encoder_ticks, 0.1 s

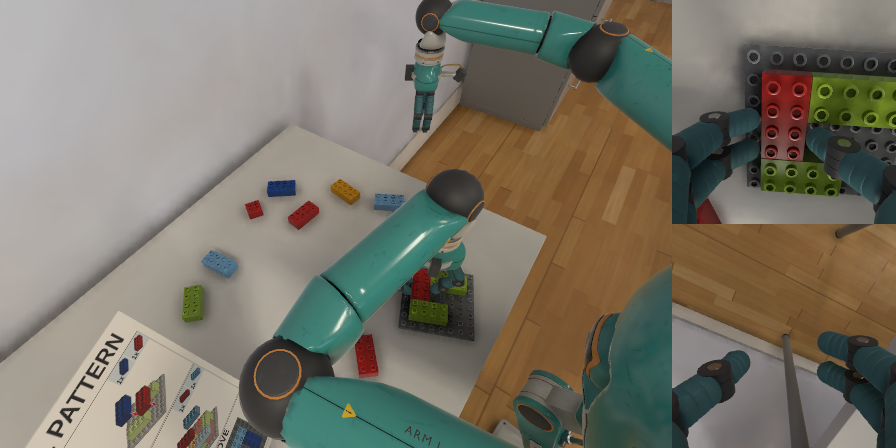R joints 111 64 -71 56 94 -93 -106, 655 -345 64, -3 3 -100, -54 84 4, 46, tips 0 -32 146, 12 31 147, -12 31 147. L joints 111 44 -69 117 -93 95 -54, 411 24 37, 4 3 -100, -87 -48 -4, 31, tips 0 24 144, 12 -24 146, -12 -24 146. Torso joints 330. Base. Camera 292 353 640, 43 -44 -79, -76 -65 -5
3306,2773,1246,2681,3118,984,845,46,0,-32,146,12,31,147,-12,31,147,3313,2551,1259,3383,988,3132,1434,31,0,24,144,12,-24,146,-12,-24,146,330,0,0,2048

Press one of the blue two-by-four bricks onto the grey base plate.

3305,2773,1245,2680,3118,985,844,46,0,-32,146,12,31,147,-12,31,147,3343,2545,1280,3365,1023,3153,1437,37,0,29,145,12,-29,146,-12,-29,146,330,0,0,2048
